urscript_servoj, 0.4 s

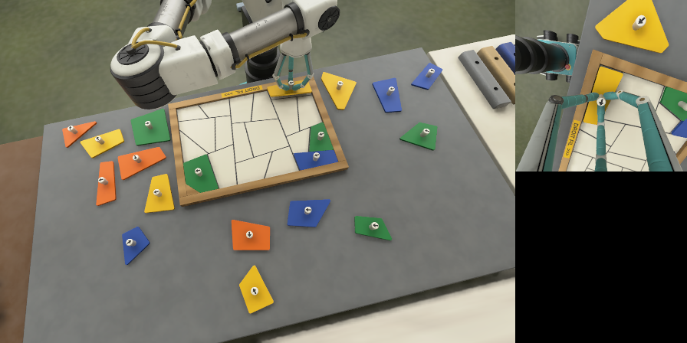R joints 107 37 -86 130 -80 93 -63, 339 -58 42, 0 0 -100, 92 -39 0, 10, tips 0 -11 199, 10 6 200, -10 5 199. Torso joints 230. Base. Camera 814 -352 700, -36 12 -92, 41 91 -4
servoj([1.8592, 0.6390, -1.5002, 2.2645, -1.3975, 1.6227, -1.1080])
rq_move(241)
set_thumb([0.000, -0.011, 0.199])
set_index([0.010, 0.006, 0.200])
set_middle([-0.010, 0.005, 0.199])
set_torso([0.230])
set_base([0.000, 0.000, 0.0000])

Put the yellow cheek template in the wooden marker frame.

servoj([1.8484, 0.6702, -1.4922, 2.2882, -1.4241, 1.5978, -1.1073])
rq_move(255)
set_thumb([0.000, -0.005, 0.197])
set_index([0.003, 0.000, 0.197])
set_middle([-0.005, 0.002, 0.197])
set_base([0.000, 0.000, -0.0001])
